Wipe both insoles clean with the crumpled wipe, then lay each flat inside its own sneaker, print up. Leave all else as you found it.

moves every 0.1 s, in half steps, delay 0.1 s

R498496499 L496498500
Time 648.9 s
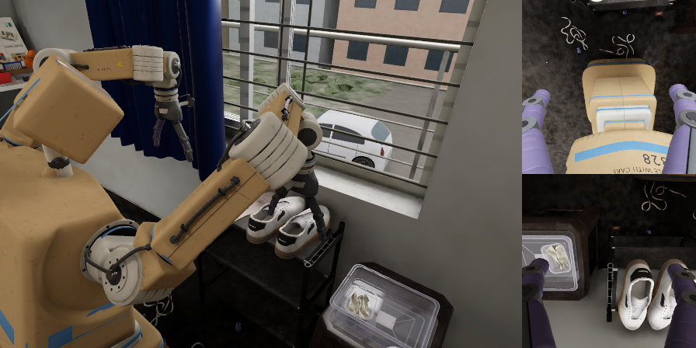C529 R524623414500600500422500563126t500426646i500574647e503553363 L439602469500600500578500437126t500575646i500426647e384544450

B500501503
R496498500 B501502512
B502504524
R497498501 L497500501 B502506537
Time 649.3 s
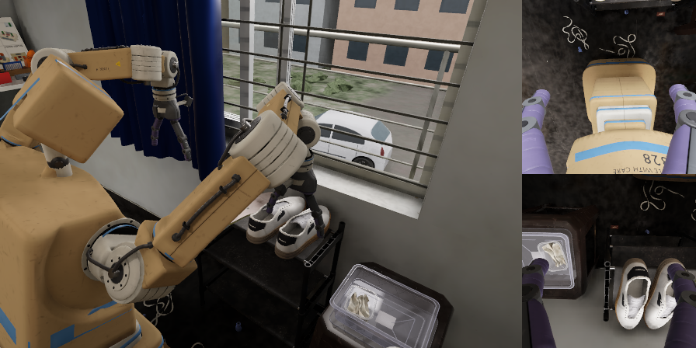C529 R523623417500600500421500561126t500426646i500574647e503552365 L437602470500600500579500439126t500575646i500426647e383544451

B502508548
B503510558
B504511565
B504513572
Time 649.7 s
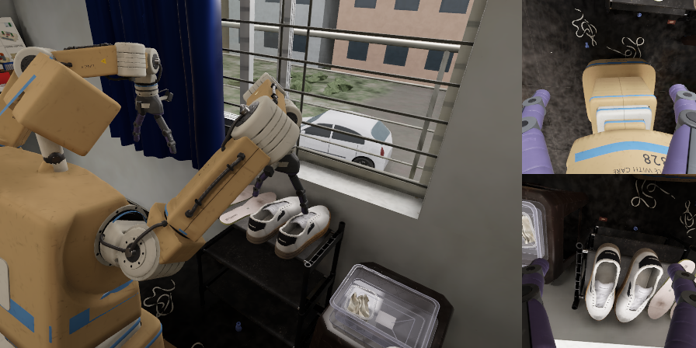C529 R514623440500600500412500548126t500426646i500574647e502552384 L421602480500600500588500452126t500575646i500426647e372545452

B504514578
B504514579
B504514579
B504513577
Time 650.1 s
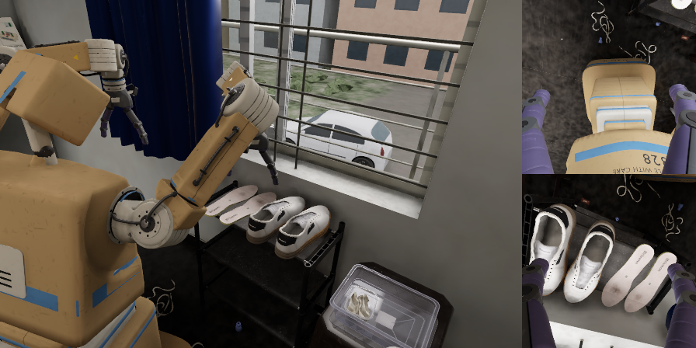C529 R494623472500600500404500528126t500426646i500574647e495552414 L394602490500600500596500472126t500575646i500426647e353544452

B504513576
B503512568
B503511560
B503508550
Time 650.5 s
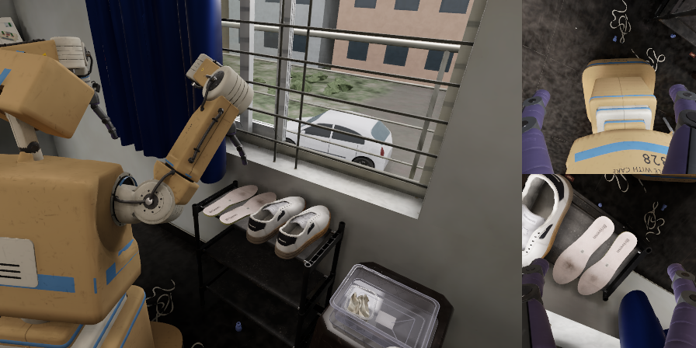C529 R469623497500600499400500507126t500426646i500574647e482553441 L368603494500600500600500493126t500575646i500426647e335545448

B502507541
B501505528
B501503515
hold
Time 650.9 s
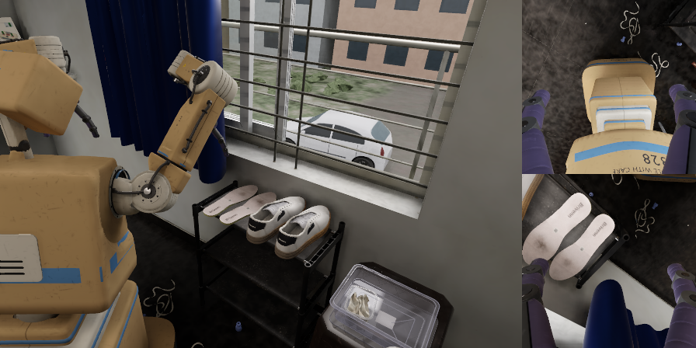C529 R455623507500600500400500496126t500426646i500574647e472553455 L354602493500600500600500504126t500575646i500426647e326545443

hold
hold
hold
hold
R499492497 L498494496e498496499
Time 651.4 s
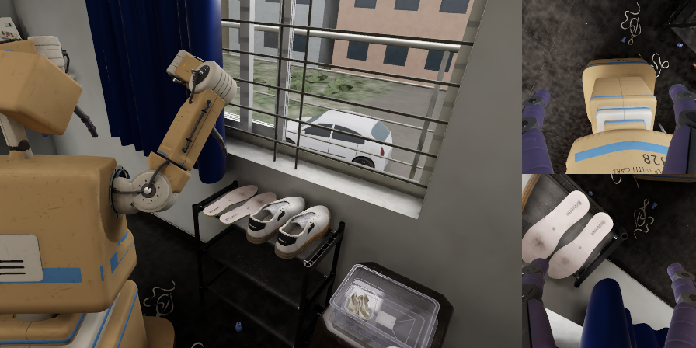C529 R454623508500600500400500496126t500426646i500574647e472553456 L354602493500600500600500504126t500575646i500426647e325545443

R499480497e494486501 L498482496e489478491
R498462496e493470500 L498464496e486458484
R498448496e490458501 L499450494503500499500e490448482
R498442496503500499500e486454500 L498442496e496448483
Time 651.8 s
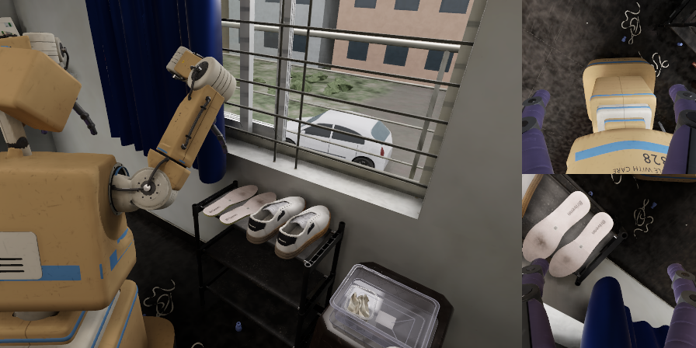C529 R455619508500600500400500496126t500426646i500574647e471549455 L354599493500600500600500504126t500575646i500426647e323540440

R498444499e486456500 L498444499e499454487
R498452499500500500500e486460503 L498452499e499458494
R498456499e488460504 L498456499e498460499
R498456499e491460504 L497456498e498460499
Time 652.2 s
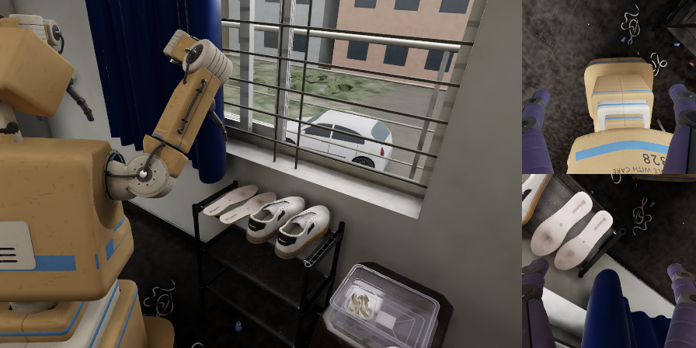C529 R455608507500600500400500496126t500426646i500574647e469539454 L354588493499600501600500504126t500575646i500426647e323529437

R498456496e491462504 L497456498e498460499
R498456496e491462504 L498458499e498460499
R498464499e491466506 L498466499e496462502
R498478499e497474508 L498476499498500499500e495466504
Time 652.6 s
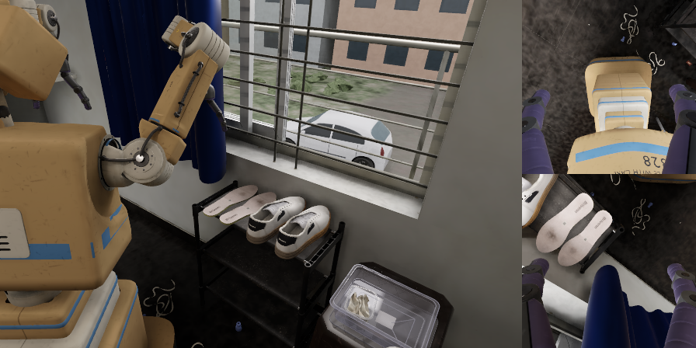C529 R455599507500600500400500496126t500426646i500574647e467531454 L354579493500600501600500504126t500575646i500426647e322520435

R498492499500500500500 L498490499
hold
hold
hold
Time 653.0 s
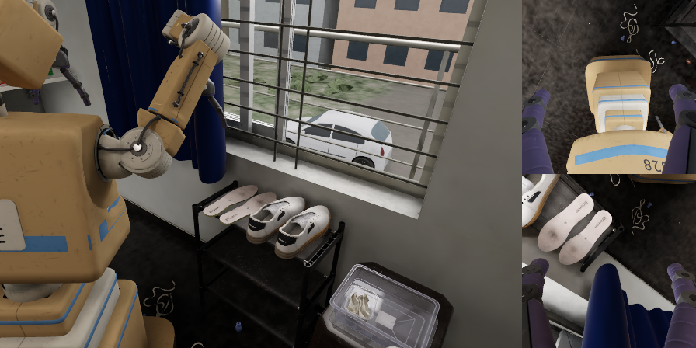C529 R455597508500600500400500496126t500426646i500574647e468527455 L354577493500600500600500504126t500575646i500426647e321515435

hold
R521520489510510499500t500508500i500492500
R544546483523522498500t500512500i500488500e597528462
R553558479531526500500t500511500i500489500e610540449
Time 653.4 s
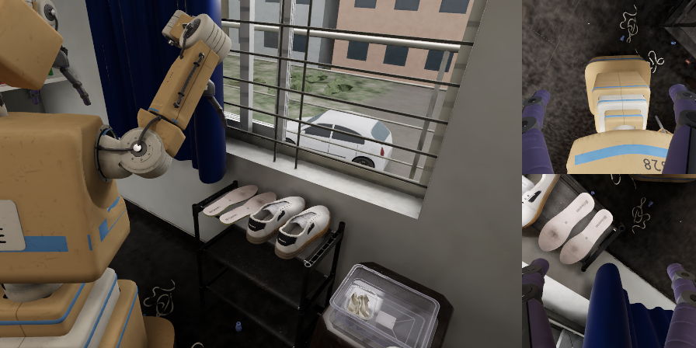C529 R456599507500600502400500498126t500427646i500572647e472528453 L354577493500600500600500504126t500575646i500426647e321515435

R549556481532526501500t500509499i500490499
R549556481531526500500t500506500i500489500
R548554483529526499500t500505500i500489500
R549556481529526499500t500506500i500488500e566572463
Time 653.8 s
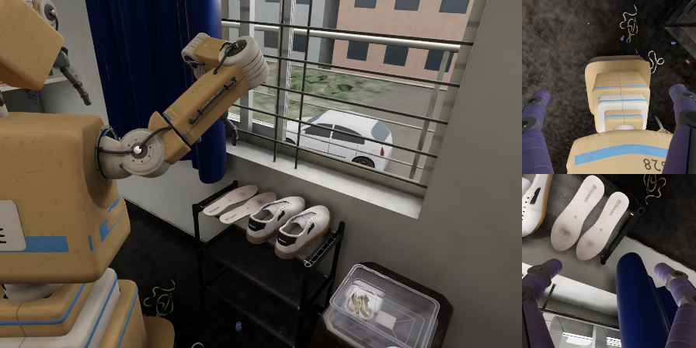C529 R468612504503597524402499517099t500441646i500557647e493538442 L354576493500600500600500504126t500575646i500426647e321515435

R550556480532526499500t500507500i500489500e565586460
R552552478532526499500t500508500i500489500e557592458
R551550475529526499500t500508500i500488500e548594454
R549544474529526499500t500508500i500488500e539594449
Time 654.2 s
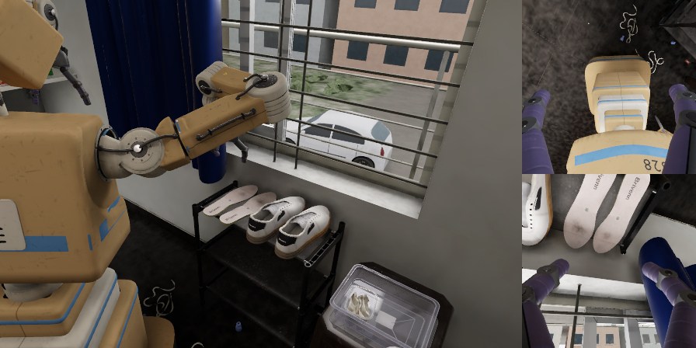C529 R479624501509590543407493535078t500449646i500543647e507555433 L354576493500600500600500504126t500575646i500426647e321515435

R551540471530528498500t500508500i500488500e533592440
R552534466530526498500t500508500i500488500
R548530464526526500500t500510500i500488500
R548522464513530506500t500512500i500494500
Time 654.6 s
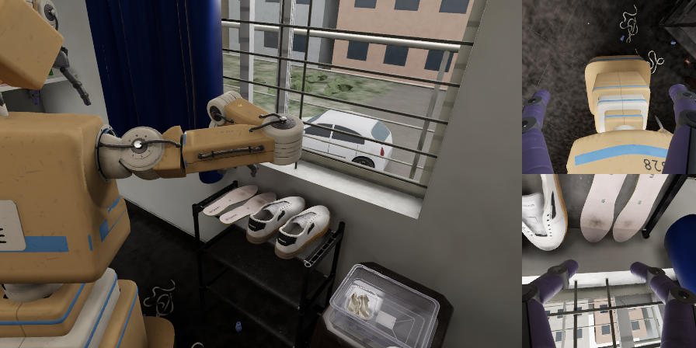C529 R490633496519579558415484550054t500459646i500529647e514575420 L354577493500600500600500504126t500575646i500426647e321515435

R547516466497534512500t500512500i500495500e502512475
R545512467490534515500t500512500e500492488
R544510464489534517500t500505498i500490497e501486487
R546506460489534517500t500504500i500499500e502482482
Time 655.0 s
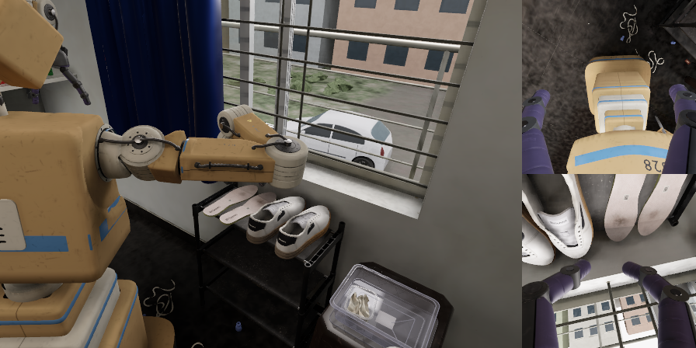C529 R500637489526579555429477567032t500474646i500522647e515581411 L354576493500600500600500504126t500575646i500426647e321515436

R544500459489534517500t500502500e501474479 Le502500504
R544498457489534517500e499472478 Le502504504
R545496455489534517500e497474479
R546492453489534517500e498472477 Le505504503
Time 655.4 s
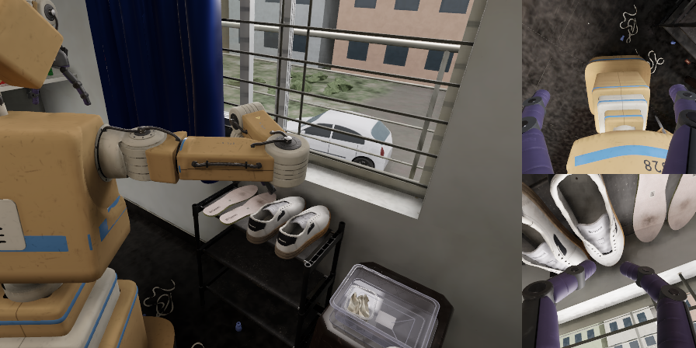C529 R510639480527587542451475584026t500478646i500520647e515577405 L354577493500600500600500504126t500575646i500426647e321515436

R544490452489532517500e496472481
R547492452489534517500e497476479
R547494452489534517500e495472485
R545496450489534517500e495472490
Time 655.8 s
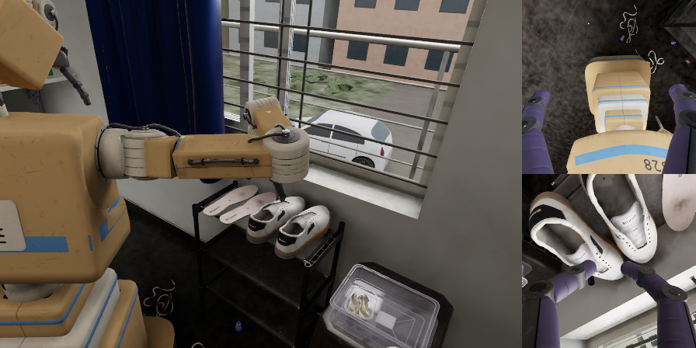C529 R520638470524593528477477595026t500478646i500520647e514571400 L354576493500600500600500504126t500575646i500426647e321515436

R544498452489532517500e495474492
R543500454489534517500e496472500
R544502452489534517500e495468504
R543506454489532517500e495470508
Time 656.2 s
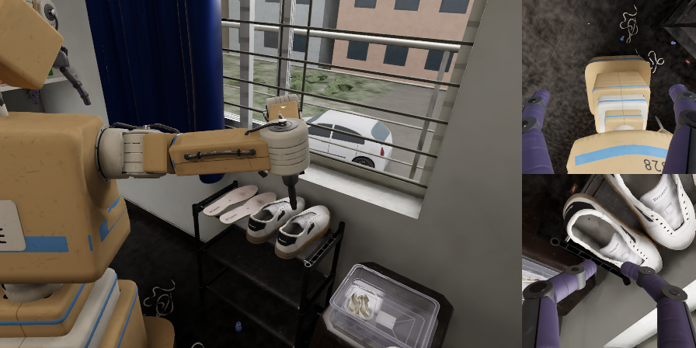C529 R530639460517597515504484599026t500478646i500521647e513564397 L354576493500600500600500504126t500575646i500426647e321515435

R545510450490534515500e496474514
R548516445492536509500e493472507
R553520439496538502500e493474500
R555526435497538498500
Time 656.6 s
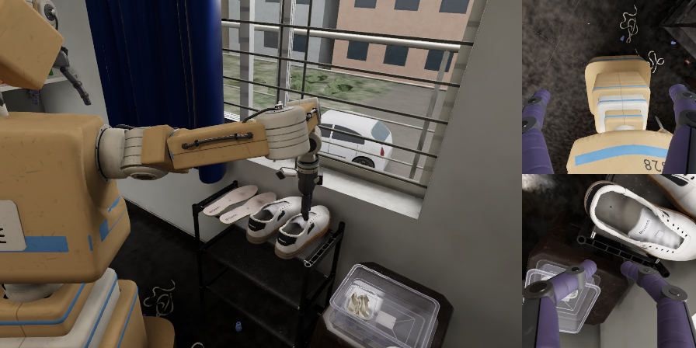C529 R539642449509599505529492595026t500478646i500521647e511558398 L354576493500600500600500504126t500575646i500426647e321515435

R557532432497538498500
R554540432497538498500
R550544435498538496500
R550548435498540496500
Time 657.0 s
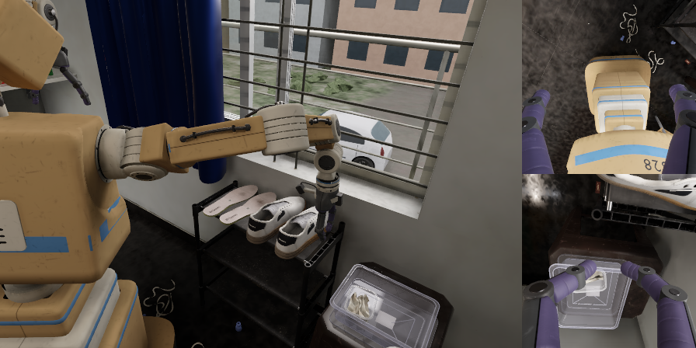C529 R551649435510600500555495584026t500478646i500521647e511558397 L354576493500600500600500504126t500575646i500426647e321515436

R552550436496540495500
R552552436496538495500
R552554436498538496500
R550552435497538498500
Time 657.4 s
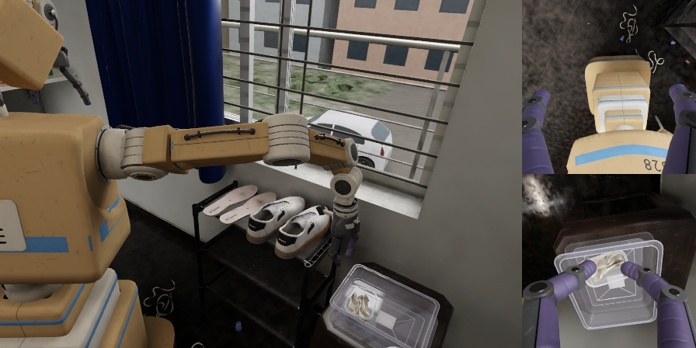C529 R563661422511599494576495565026t500478646i500521647e513565400 L354576493500600500600500504126t500575646i500426647e321515436

R547548440497536498500
R530528464498522496500
R510508488499508497500
hold
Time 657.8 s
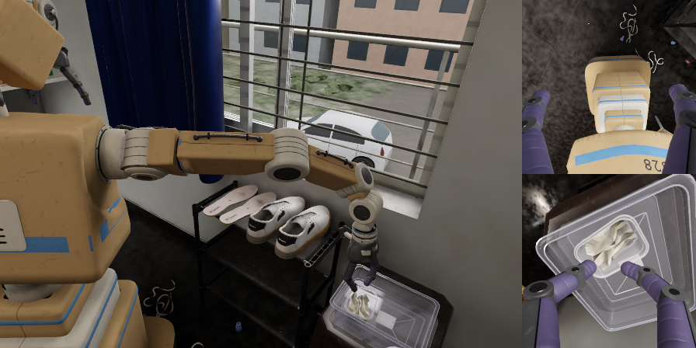C529 R572671410510599490589496545026t500478646i500521647e515575407 L354576493500600500600500504126t500575646i500426647e321515436

hold
hold
hold
R496494500
R493492500
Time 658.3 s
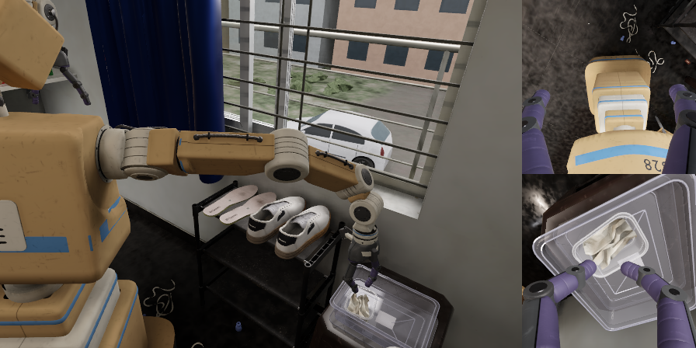C529 R572671410510599490589495545026t500478646i500521647e515575407 L354576493500600500600500504126t500575646i500426647e321515436

hold
hold
hold
R503528495
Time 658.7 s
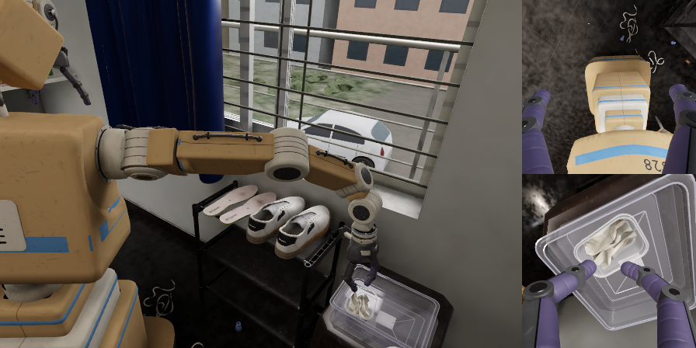C529 R572670410510599490589495545026t500478646i500521647e515574406 L354576493500600500600500504126t500575646i500426647e321515436

R507560493499500497500
R508570495
R508562495
R505548496
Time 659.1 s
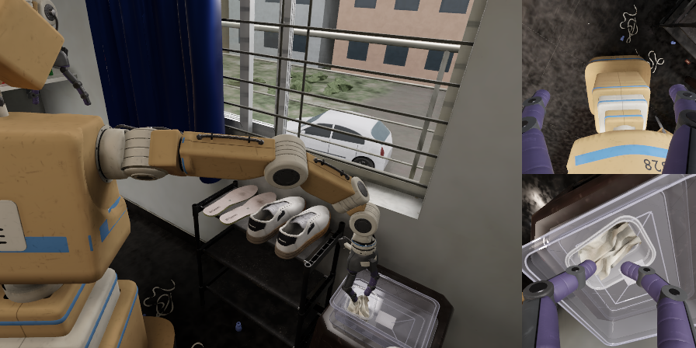C529 R573681409511599489589495545026t500478646i500521647e515581410 L354576493500600500600500504126t500575646i500426647e321515436

R500534496
R498518496
hold
hold
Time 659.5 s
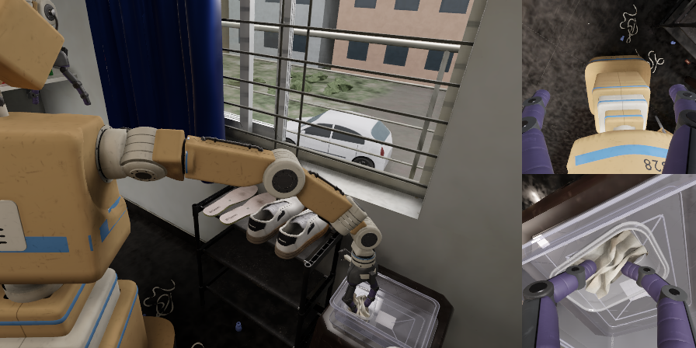C529 R574689408511599489589495545026t500478646i500521647e514589414 L354576493500600500600500504126t500575646i500426647e321515435

Rt500505500i500494500
hold
Rt500505500
Rt500505500i500494500
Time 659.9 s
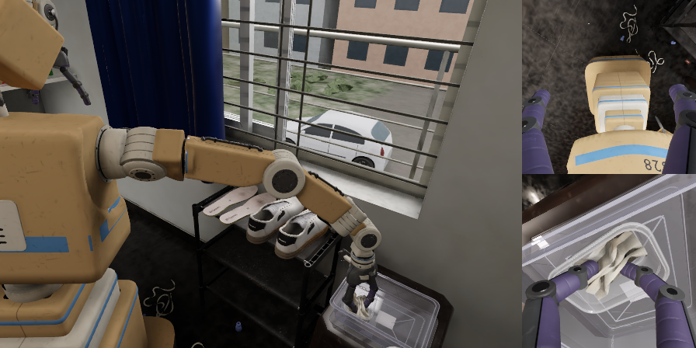C529 R574689409511599490589495545019t500482646i500517647e514589414 L354576493500600500600500504126t500575646i500426647e321515436

Rt500505500i500494500
Rt500505500i500494500
Rt500505500i500494499
Rt500505500i500494499
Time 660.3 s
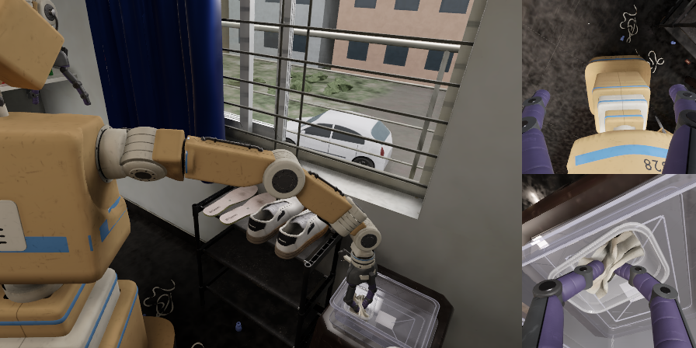C529 R574689409511599490589495545007t500487646i500511647e514589414 L354576493500600500600500504126t500575646i500426647e321515436

Rt500505500i500494500
Rt500505500i500495500
Rt500506499i500494499
Rt500507499i500492499
Rt500511495i500484493
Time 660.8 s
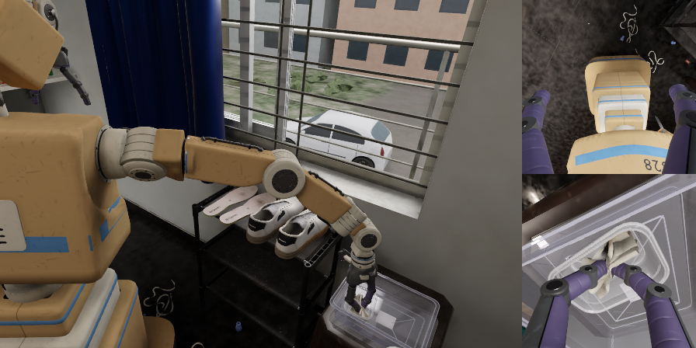C529 R574689409511599490589495545000t500491647i500508648e514589414 L354576493500600500600500504126t500575646i500426647e321515436

Rt500520489i500471483
Rt500528483i500461473
Ri500462474
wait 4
R496494500
hold
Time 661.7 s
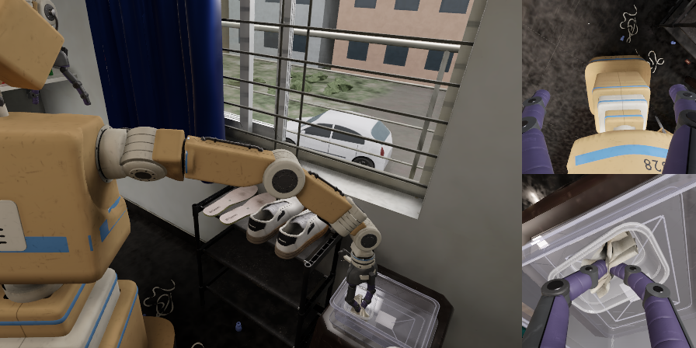C529 R574689409511599490589495545000t500491648i500507648e514589414 L354576493500600500600500504126t500575646i500426647e321515436

hold
hold
R495460504
R490426508
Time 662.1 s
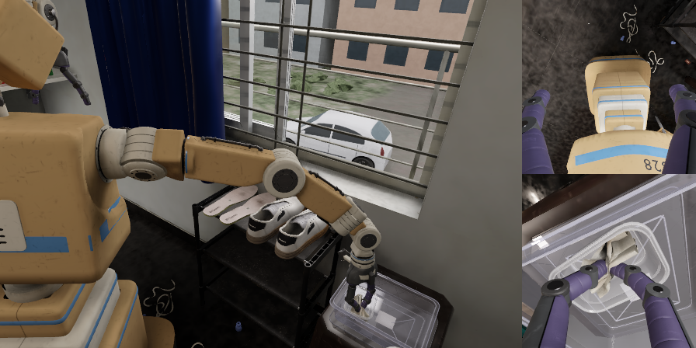C529 R575689409512599489589494545000t500491648i500507648e514589414 L354576493500600500600500504126t500575646i500426647e321515436

R480412506501500503500e505436465
R481414504e500446474
R489442503
hold
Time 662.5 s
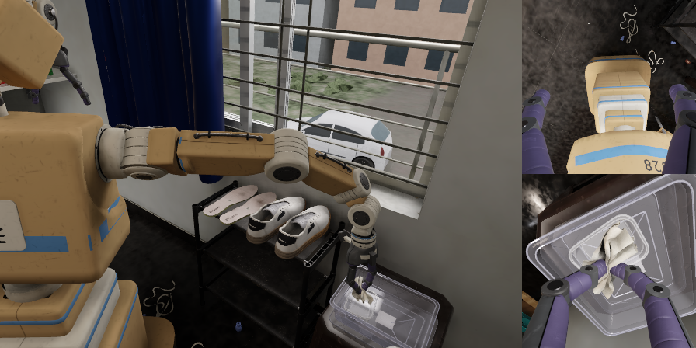C529 R572672410512599490589494545000t500491648i500507648e515575407 L354576493500600500600500504126t500575646i500426647e321515436

hold
hold
hold
hold
R482480536504486493500
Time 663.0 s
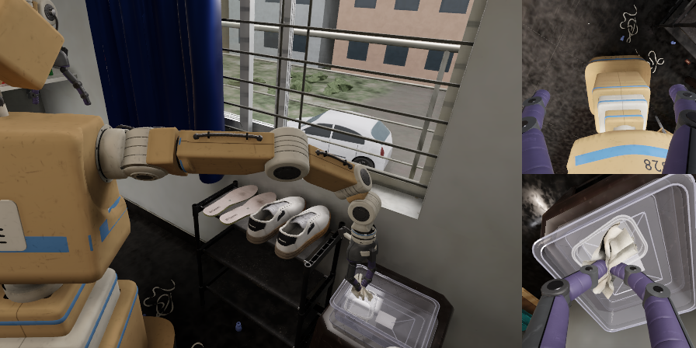C529 R572671411511599490589495545000t500491648i500507648e515574407 L354576493500600500600500504126t500575646i500426647e321515436

R469466572509472486500
R461454592512464481500
R461456592512464481500
R463458590511466483500
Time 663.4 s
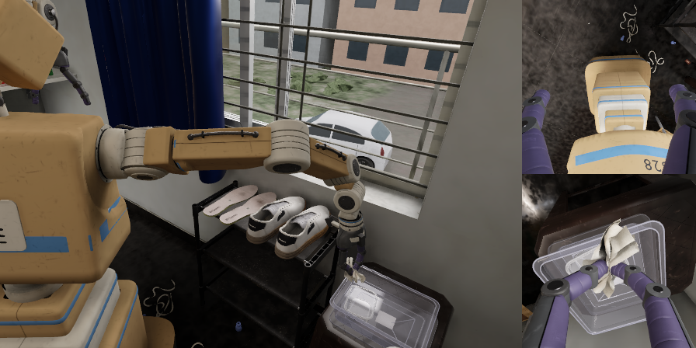C529 R567666423520598497580485558000t500491648i500507648e513567400 L354576493500600500600500504126t500575646i500426647e321515436

R461460589512466484500
R460462586512466484500
R457462587513466482500
R453466582512466481500
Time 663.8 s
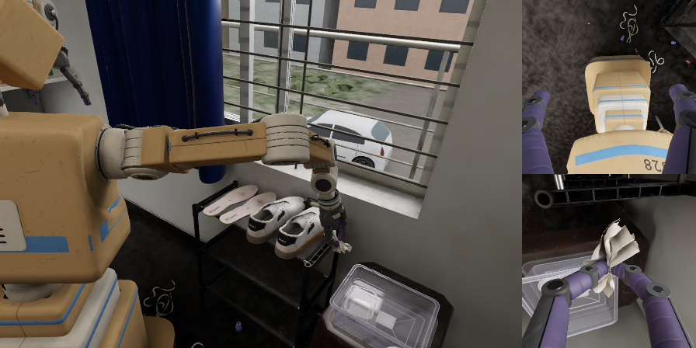C529 R560658443532594511560471574000t500491647i500507648e512562396 L354576493500600500600500504126t500575646i500426647e321515436

R447472577512468484500
R433476576513476491500
R427480572514486500500
R414484569518492504500
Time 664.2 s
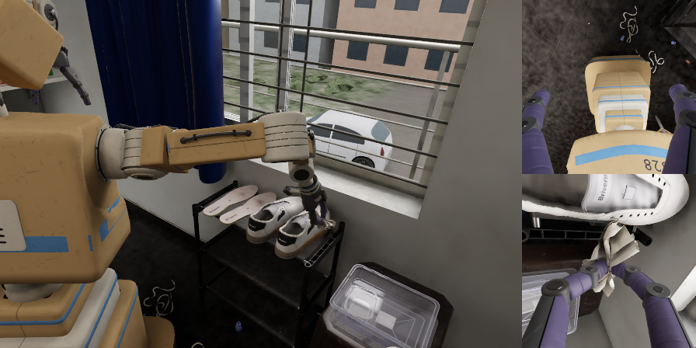C529 R549652460538589527539459582000t500491647i500507648e512561395 L354576493500600500600500504126t500575646i500426647e321515436

R410490561517494506500
R403494560516494508500
R404498555516496508500
R403498553516496508500
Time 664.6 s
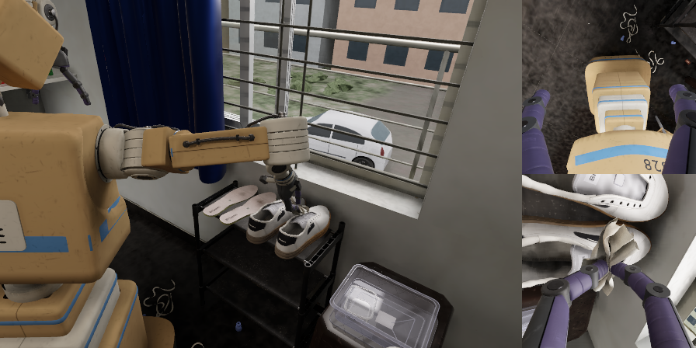C529 R530650475533586539537450579000t500491647i500507648e513564399 L354576493500600500600500504126t500575646i500426647e321515436

R400498553516496508500
R400500553516494508500
R400502553517494506500
R400512546516490505500
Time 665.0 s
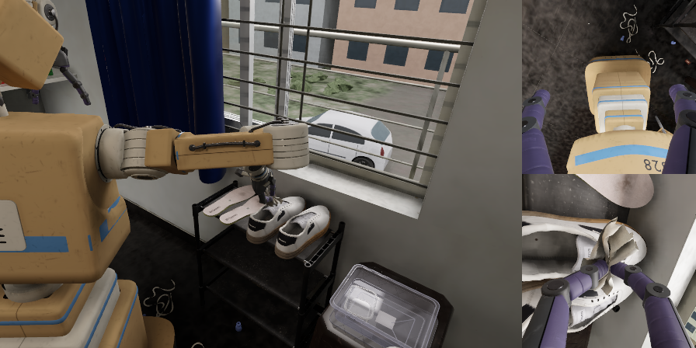C529 R510650486527583549537444574000t500491647i500507648e514570407 L354576493500600500600500504126t500575646i500426647e321515435

R403526534514486504500
R407544520510476499500
R412558509506464494500
R422568500503460492500
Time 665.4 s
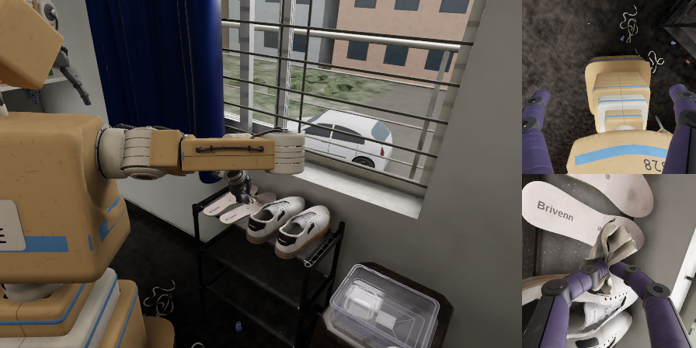C529 R490656495519578559531438572000t500491647i500507648e514579417 L354576493500600500600500504126t500575646i500426647e321515435

R433572498503462492500
R457568497501476494500
R481558497
R495534497
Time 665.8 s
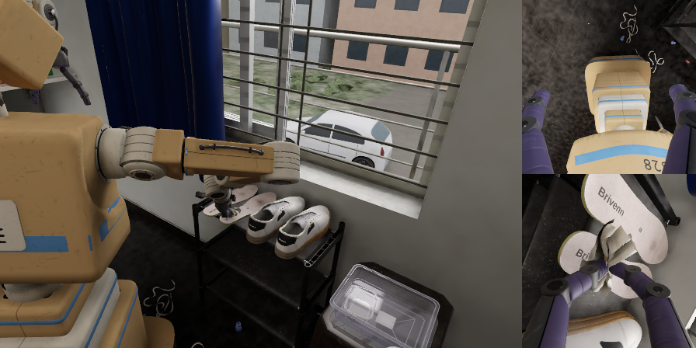C529 R476672495509577563510436576000t500491647i500507648e513588421 L354576493500600500600500504126t500575646i500426647e321515435

R498512499
hold
hold
R499496497
hold
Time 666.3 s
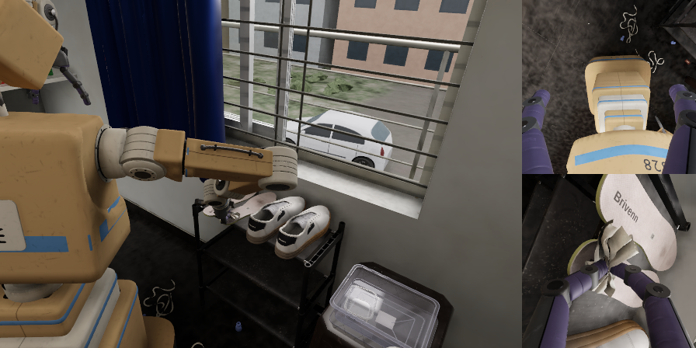C529 R475676495509577564509436576000t500491647i500507648e512591422 L354576493500600500600500504126t500575646i500426647e321515435

R501498494
R509498489502500501500
R510498488
R510500488
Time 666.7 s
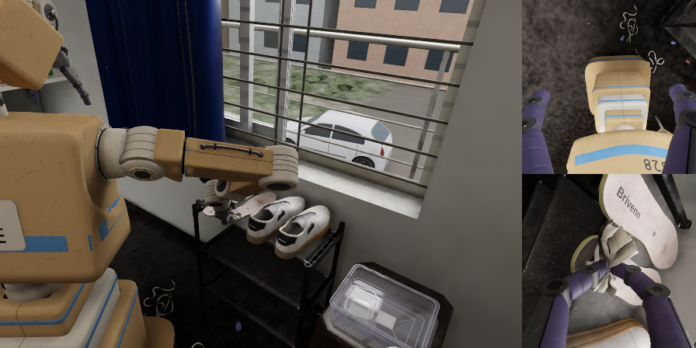C529 R477676494508576564510435576000t500491647i500507648e512591421 L354576493500600500600500504126t500575646i500426647e321515435

R500498496500500500500
R489498510
R483498515
hold
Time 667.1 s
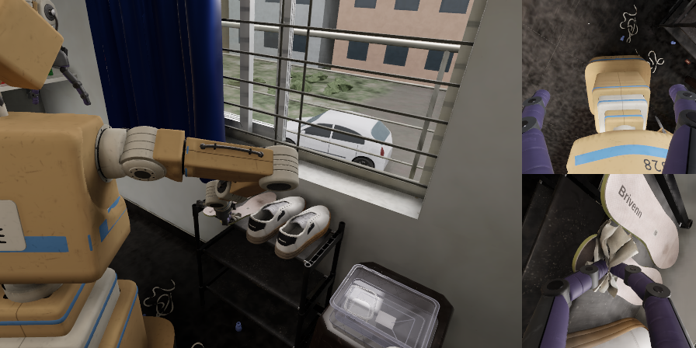C529 R476677494508576564510435576000t500491647i500507648e512591421 L354576493500600500600500504126t500575646i500426647e321515435

R496496500
hold
hold
hold
R504498493
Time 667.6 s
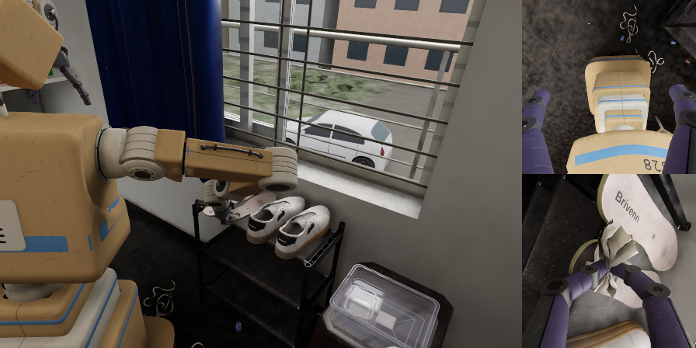C529 R475677495508576564510436576000t500491647i500507648e512592422 L354576493500600500600500504126t500575646i500426647e321515435

R512498484
R510498488498500499500
R495500504
R486500515
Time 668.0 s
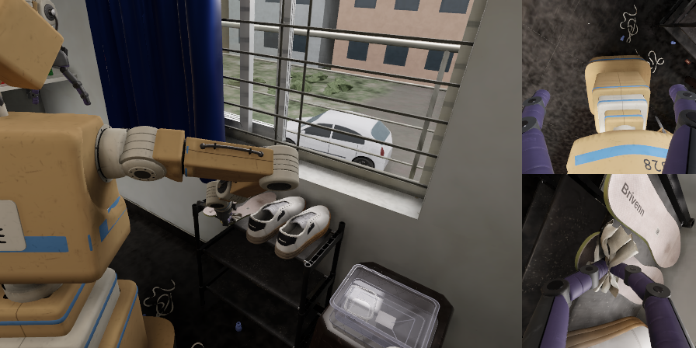C529 R477677493508577563510436576000t500491647i500507648e513590420 L354576493500600500600500504126t500575646i500426647e321515435

hold
hold
hold
R507498497
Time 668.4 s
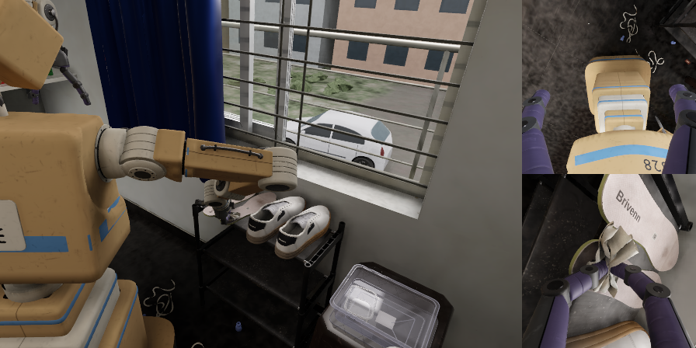C529 R475677495508577563510436576000t500491647i500507648e512592422 L354576493500600500600500504126t500575646i500426647e321515435

R523498498502502501500
R539498510
R549498531
R553498547
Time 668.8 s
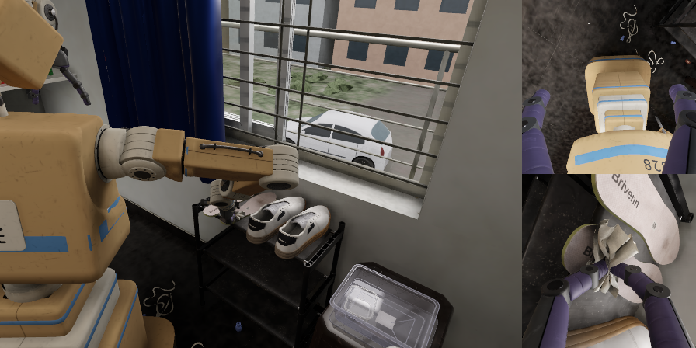C529 R481677497508577564511436576000t500492647i500507648e513590421 L354576493500600500600500504126t500575646i500426647e321515435

R556498554
R556498554
R555496551
R556496549
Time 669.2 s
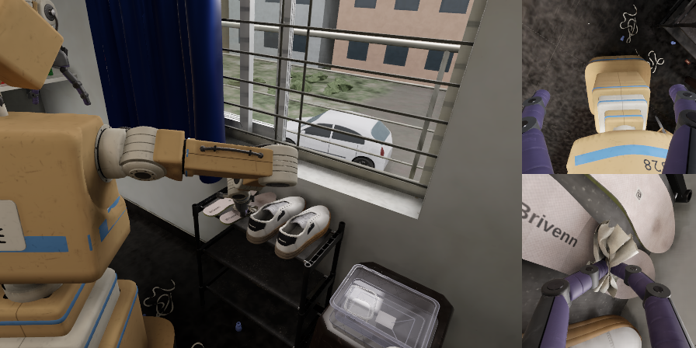C529 R493677508508576564511436576000t500492647i500507648e512590423 L354576493500600500600500504126t500575646i500426647e321515435

R556496549
R556496549
R556496549
R555496551
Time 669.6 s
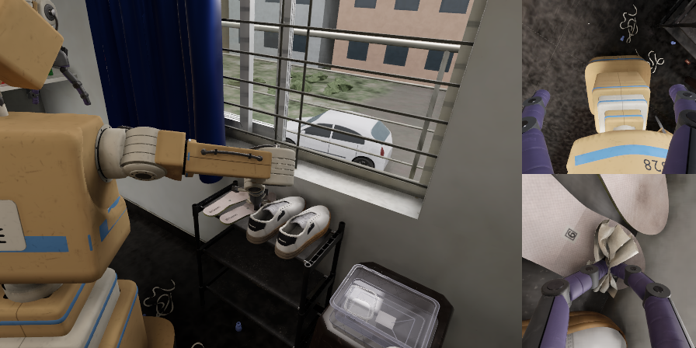C529 R505677519508577564511436576000t500492647i500507648e511592426 L354576493500600500600500504126t500575646i500426647e321515435

R554496553
R536480537
R510456511
R479452480501500498500
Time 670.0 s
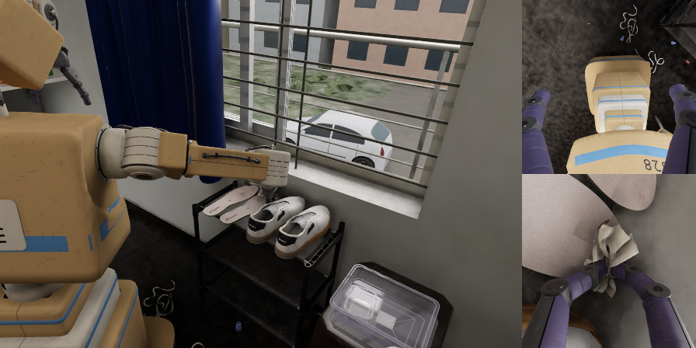C529 R514675528508577564511436576000t500492647i500507648e508596432 L354576493500600500600500504126t500575646i500426647e321515435

R450476452
R432498436
R426502430
R424498429
